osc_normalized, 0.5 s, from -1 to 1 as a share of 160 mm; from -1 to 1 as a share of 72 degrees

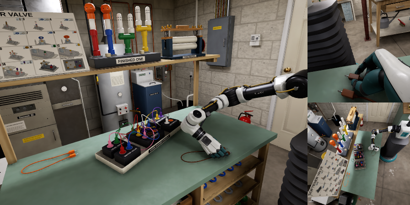R 238 -363 13, -66 27 -70, 38 93 0, 3, tips 16 33 124, 16 58 125, 7 43 69, -10 40 61, -21 39 55. Base. Camera 899 86 547, -49 -81 -32, -85 53 -6

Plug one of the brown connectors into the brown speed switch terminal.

[0.132, -0.036, 0.194, -0.045, -0.063, 0.012, 1.00, 0.000, 0.000, 0.000, 0.000, 0.000, 0.000, 0.000, 0.001, -0.020, 0.001, 0.010, -0.010, -0.003, 0.004, -0.009, 0.000, 0.000, 0.000]
